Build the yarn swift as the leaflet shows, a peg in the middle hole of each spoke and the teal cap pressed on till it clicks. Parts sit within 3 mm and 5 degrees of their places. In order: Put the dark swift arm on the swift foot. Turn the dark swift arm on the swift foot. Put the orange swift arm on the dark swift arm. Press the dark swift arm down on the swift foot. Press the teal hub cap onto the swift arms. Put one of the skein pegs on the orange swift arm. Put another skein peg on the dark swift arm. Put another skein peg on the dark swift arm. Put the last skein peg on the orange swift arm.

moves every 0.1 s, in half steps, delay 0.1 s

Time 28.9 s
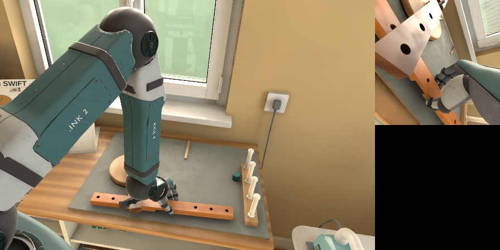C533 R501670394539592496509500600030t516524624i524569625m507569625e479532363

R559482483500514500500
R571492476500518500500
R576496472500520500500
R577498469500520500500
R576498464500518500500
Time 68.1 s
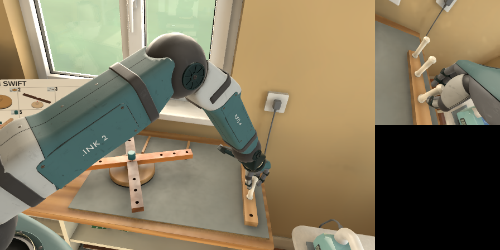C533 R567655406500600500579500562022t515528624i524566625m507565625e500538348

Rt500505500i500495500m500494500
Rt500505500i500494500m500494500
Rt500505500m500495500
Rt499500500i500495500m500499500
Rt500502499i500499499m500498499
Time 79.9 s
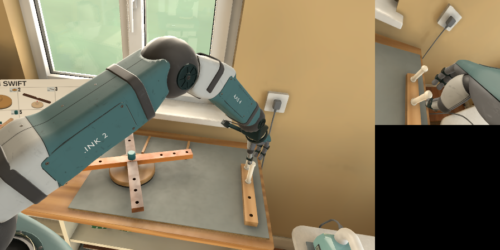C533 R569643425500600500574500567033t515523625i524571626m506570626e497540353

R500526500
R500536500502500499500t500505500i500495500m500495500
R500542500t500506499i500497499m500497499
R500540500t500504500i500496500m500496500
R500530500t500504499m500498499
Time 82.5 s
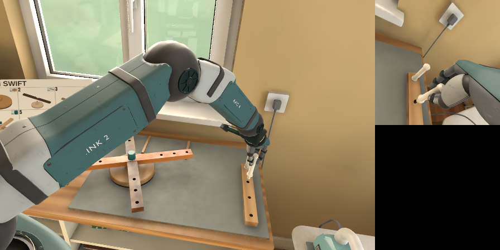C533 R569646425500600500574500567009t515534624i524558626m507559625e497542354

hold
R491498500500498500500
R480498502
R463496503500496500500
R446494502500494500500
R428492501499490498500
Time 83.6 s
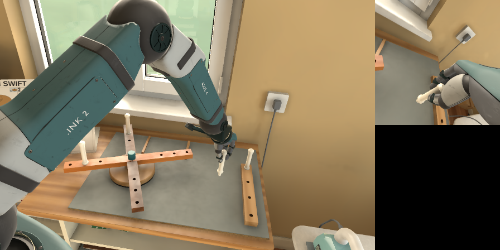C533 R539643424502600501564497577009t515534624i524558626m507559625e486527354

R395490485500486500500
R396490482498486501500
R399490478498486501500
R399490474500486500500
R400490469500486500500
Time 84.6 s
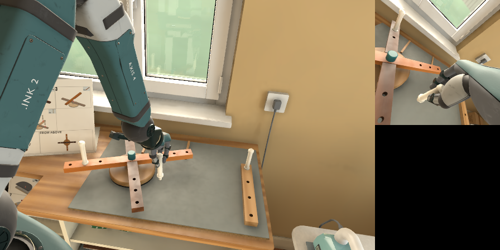C533 R487637408503600503542495591010t515533625i524557626m507558625e462506347

R428492457500488500500
R445494467500490500500
R462496477
R476498486498496501500
R487500493
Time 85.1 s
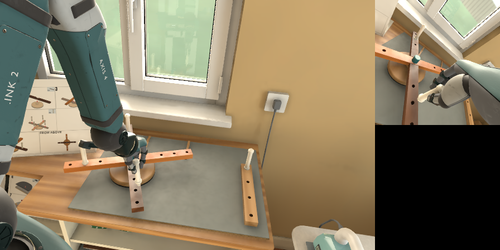C533 R472636398503600504533495594010t516533625i524557626m507558625e455501342

R495500498
hold
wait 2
R500502500
R501504502497502502500t500505498i500498499m500499499
R501506502493502504500
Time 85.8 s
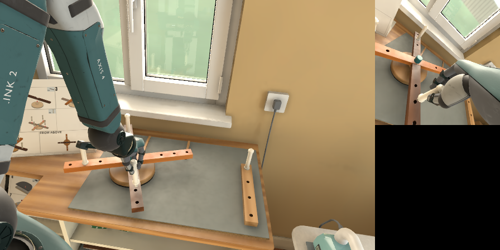C533 R471636398503600503533496594009t516533625i524557626m507558625e454501342

R501510502493502504500
R501514502493502504500
R501516502495502503500
R500516500
R500512500
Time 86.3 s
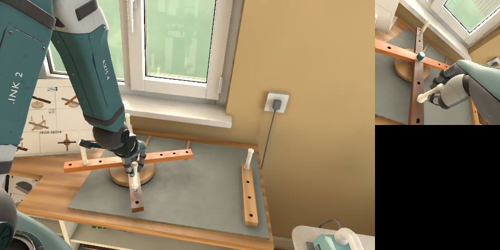C533 R471639398500600498534502594009t515534624i524558625m507559625e455502344

R500506500
hold
R500502500
hold
hold
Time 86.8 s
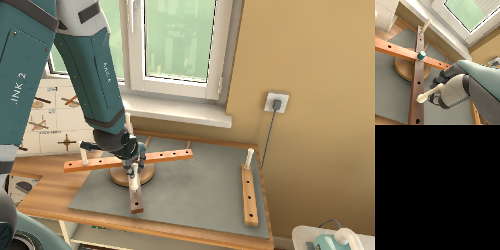C533 R471640398500600498534502594009t515534624i524558625m507559625e456503345

hold
hold
hold
hold
hold
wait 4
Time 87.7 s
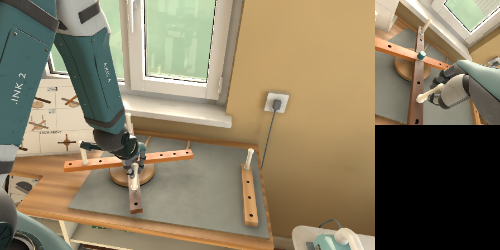C533 R471640398500600498534502594009t515534624i524558625m507559625e456503345

hold
hold
hold
hold
hold
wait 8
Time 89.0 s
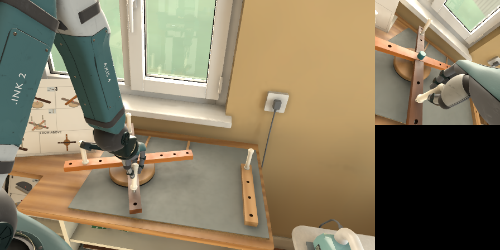C533 R471640398500600498534502594009t515534624i524558625m507559625e456503345

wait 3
R500496500
R500490500
R500486500
R500486500
R500490500
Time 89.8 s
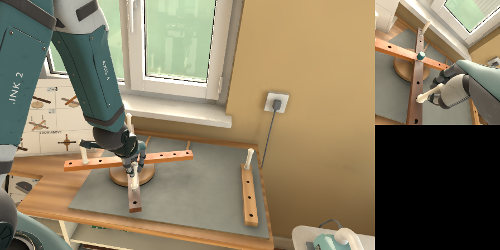C533 R471639398500600498534502594009t515534624i524558625m507559625e455502344

hold
hold
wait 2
R499502498502498499500
R496502497504496495500
R494504497506496494500
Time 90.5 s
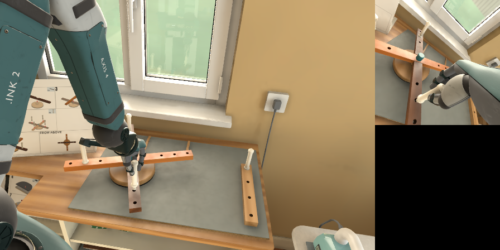C533 R471638398500600498534502594009t515534624i524558625m507559625e455502343

R494508497507496496500
R496512497
R497514499
R500512500
R500508500
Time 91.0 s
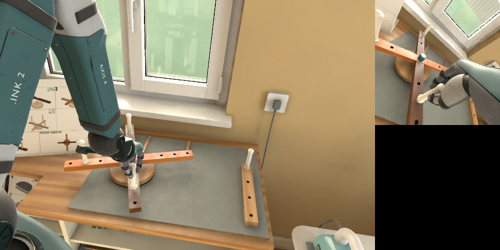C533 R470640398503600502531497595009t515534624i524558625m507559625e455503346

hold
hold
hold
R500504500
R500510500
R500514500
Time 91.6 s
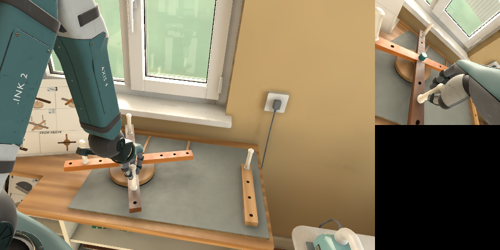C533 R470641398503600502531497595009t515534624i524558625m507559625e456504347

R500512500t500502500i500498500
Rt500501500i500499500m500499500
Rt500499500i500501500m500501500
Rt500497500i500504500m500504500
Rt500495500i500506500m500506500
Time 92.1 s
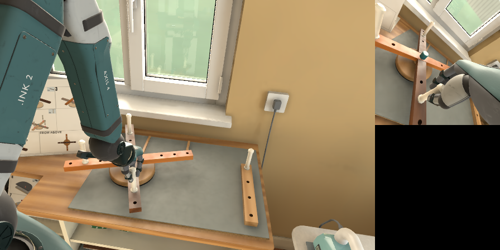C533 R470644398503600502531497595010t515533624i524558626m507559625e456506349

Rt500490500i500512500m500511500
Rt500493500m500508500
hold
Ri500502500
Rt500499500
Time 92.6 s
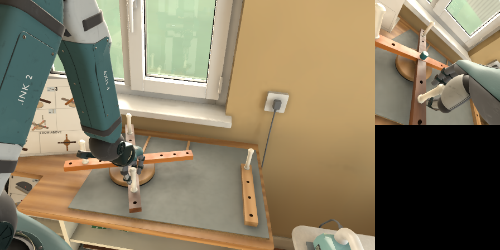C533 R470644398503600502531497595031t515524624i524570626m507570625e456506349

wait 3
R508494498502502499500
R516486496502504499500
R531476494502508499500
R546470497505512497500
R559476515515514494500
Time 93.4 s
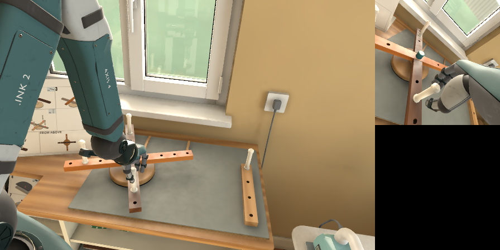C533 R473641397503600503534496594032t515523624i524571626m507570625e457504346

R566486536524512489500
R571496550529512486500
R576500554531512485500
R581500556529512486500
R588500556524512486500
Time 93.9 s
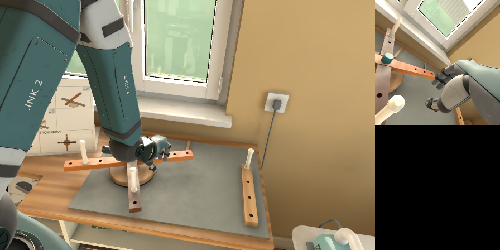C533 R491637408513596523543473586032t515523624i524571626m507570625e464509349

R592500554519512489500
R595500552512512493500
R598500549507512496500
R599500546505512497500
R599500543505512497500
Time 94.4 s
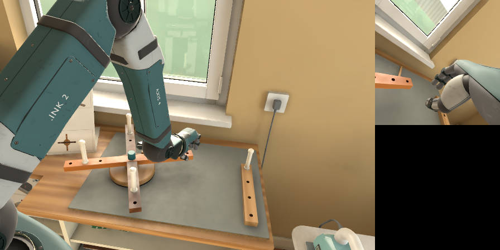C533 R516637423524591535550458576032t515523624i524571626m507570625e475519355

R602498539503510498500
R605498536502510499500
R605498533503510498500
R607498528503512498500
R608500525500510500500
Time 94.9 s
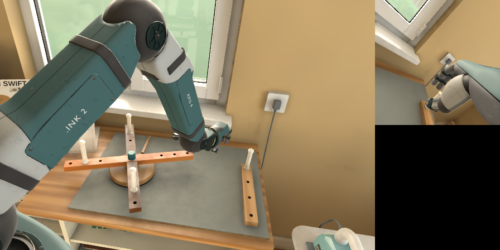C533 R543637433528589535556455569032t515523624i524571626m507570625e484528356

R603504525494510506500
R596508524486508512500
R572512522478506519500
R545514519476502523500
R525514516474500524500
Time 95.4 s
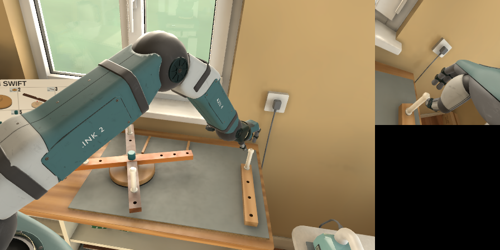C533 R567639440523594524565467568032t515523624i524571626m507570625e493540357

R518514515474500524500
R514512513479500521500
R509510509484500516500
R506506506488500511500
R504502503492500507500
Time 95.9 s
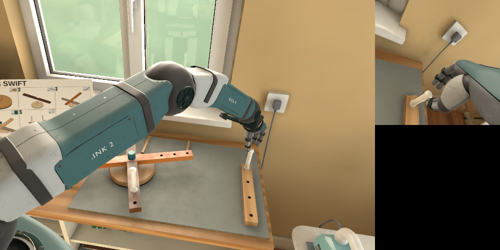C533 R571642443504600503569495572032t515523624i524571626m507570625e497554360

hold
hold
hold
R500508500
R501516502
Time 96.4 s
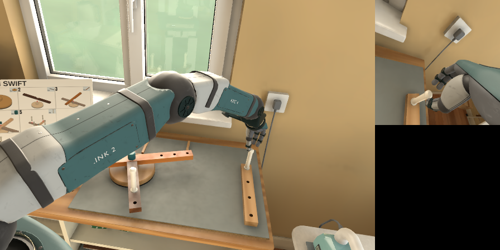C533 R572643443500600500569500572032t515523624i524571626m507570625e497557361

R501528502
R500536500t500504500i500495500m500496500
R500540500i499497500m500498500
R500540500t500504500i499496500m500496500
R500532500501502502500t500503499i499498499m500499499
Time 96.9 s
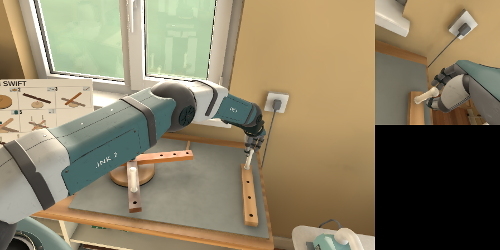C533 R572650443500600500569500572027t515526624i524567626m507568625e498563361

R500518500t500499500i500499500m499500500
R500508500500500500500t500503500i500498500m500499500
R500502500t500503500i500498500
hold
Rt500504500i500495500m500496500
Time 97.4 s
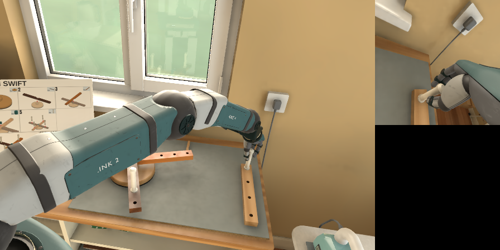C533 R572655443500600500570500572021t515529624i523565625m506566625e498567362

Rm500496500
Rt500503500i500496500m500496500
Rt500503500i500495500m500496500
Rt500503500i500495500m500496500
Rt500499500i501500500m500496500
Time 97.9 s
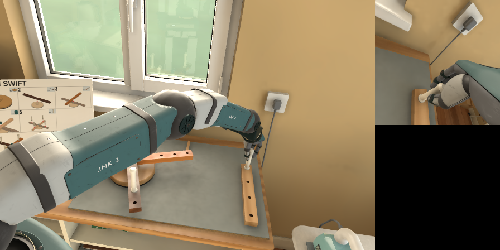C533 R572655443500600500570500572012t515533624i524560626m507561625e498567362

Rt500501500i500499499m499500500
Rt501505499i499497499m500499500
R500498500
R500492500m500499499
R500484500t500504499m500498499
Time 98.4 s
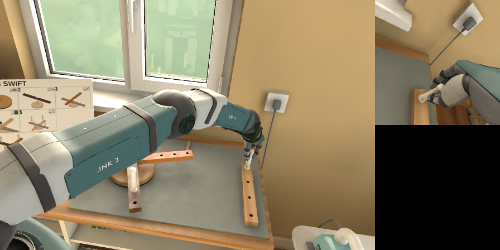C533 R572655443500600500570500572010t515534624i524558626m506560626e498567362

R500470500i500497499
R499460498
R500464500
R500476500
hold
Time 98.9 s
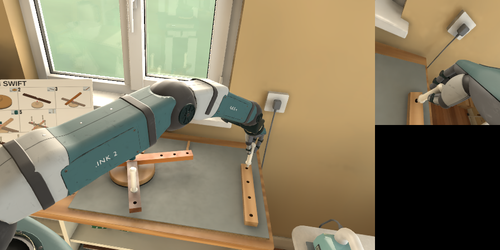C533 R572648443500600500570500572009t515534624i524557626m506559625e498561361

hold
hold
hold
R492496502
R481490504500498500500
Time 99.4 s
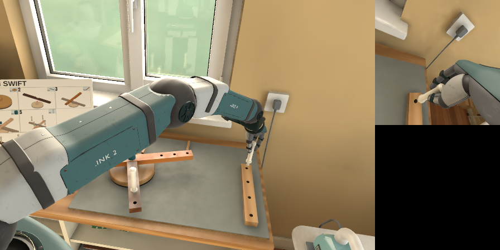C533 R572646443500600500570500572009t515534624i524557626m506559625e497560361

R464484509500496500500
R447478511500492500500
R430474514500490500500
R412472515500488500500
R402474513500488500500
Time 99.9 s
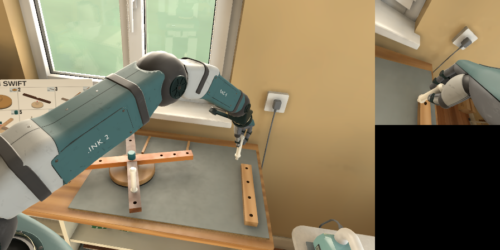C533 R558641446500600500565499576009t515534624i524557626m506559625e493549362

R398476513500486500500
R396484510500486500500
R394490506500486500500i499497499
R392494503500486500500
R393496500500486500500
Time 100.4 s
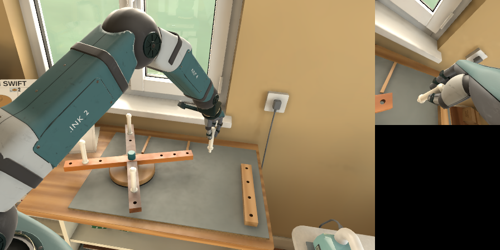C533 R531636448501600502554498584009t515534624i524557625m506559625e481532362

R393498498500486500500t501505499
R398500493500486500500
R413500491498488501500
R432500492498490501500
R453500494
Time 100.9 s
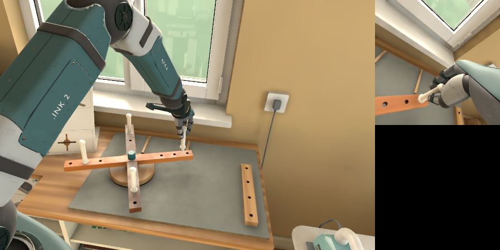C533 R506636446501600502544498590009t515534625i524557625m506559625e469523361

R471500498501496502500
R486500499
hold
R498500501
hold
hold
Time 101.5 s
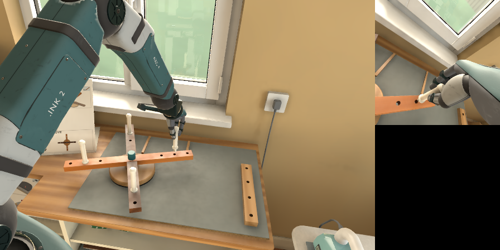C533 R500636446501600502541498591009t515534625i524557625m506559625e466520361

R500504500498500501500
R500510500
R499516498498500501500
R499518498
R500516500
R500512500
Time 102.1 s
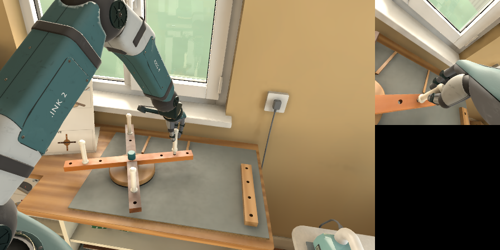C533 R500639445500600501542499591009t515534625i524557625m506559625e467522362

R500506500
R500502500
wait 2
R500502500
R500506500
R500510500
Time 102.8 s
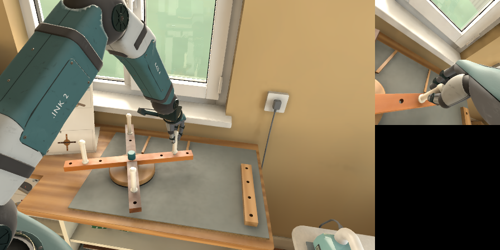C533 R500641445500600501542499591009t515534625i524557625m506559625e467523363

R500514500
R500512500
R500508500t500503499i500498499
Rt500501500i500499500m500499500
Rt500499500i500501500m500501500
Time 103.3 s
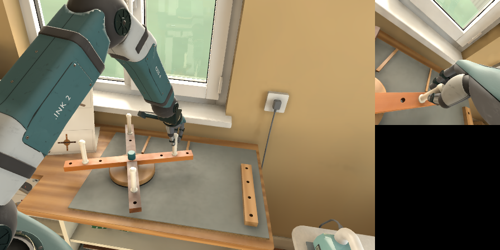C533 R500644445500600501541499591009t515534625i524557625m506559625e468525364

Rt500497500i500503500m500504500
Rt500495500i500505500m500506500
Rt500489500i500513500m500512500
Rt500492500i500511500m500508500
hold
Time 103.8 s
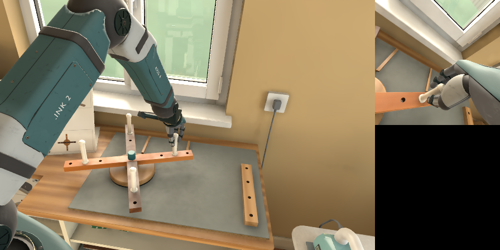C533 R500644445500600501541499591021t515528625i524563626m506566625e468525364

Ri500502500
hold
hold
hold
R500490500
R500480500
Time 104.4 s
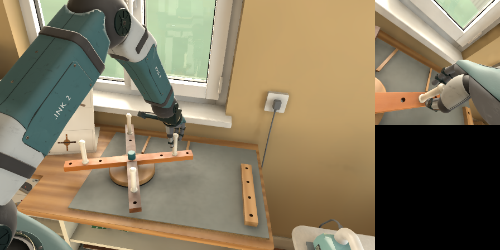C533 R500644445500600501541499591032t515523625i524570625m507571625e468525364

R500464500
R498452497502500499500t501495500i500505500m500505500
R495446487509500495500t501491500i500509500m500509500
R491446475518500492500t500492500
R487456468525500488500m500504500
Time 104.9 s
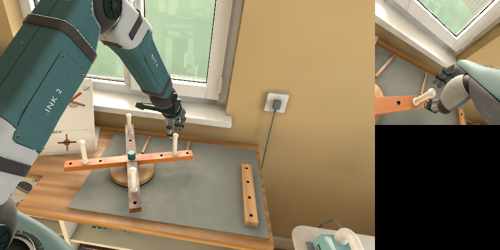C533 R499633444502600506541494591044t515518625i524577626m507577625e466518360

R486466467529500486500
R486474467529500486500
R487476468527500487500
R487480473524500489500
R490486478518500492500
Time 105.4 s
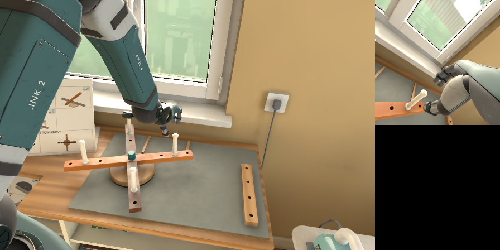C533 R496624436514594531539466586050t515515625i524579626m507579625e462510351

R494490485513500495500
R496494493507500496500
R498498497
hold
hold
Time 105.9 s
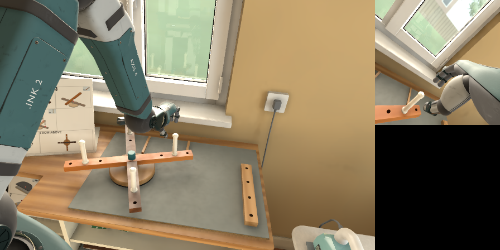C533 R495621434518590539537457582050t515515625i524579626m507579625e461508350

hold
hold
hold
hold
hold
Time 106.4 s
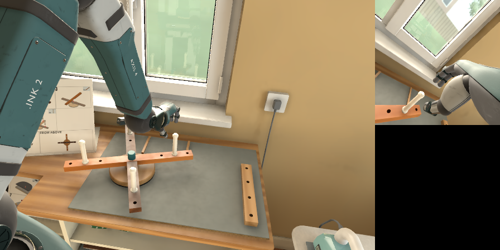C533 R495621434518590539537457582050t515515625i524579626m507579625e461508350

hold
hold
hold
hold
hold
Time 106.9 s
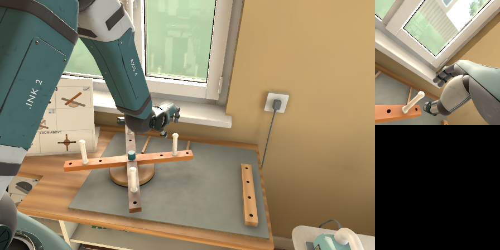C533 R495621434518590539537457582050t515515625i524579626m507579625e461508350

done
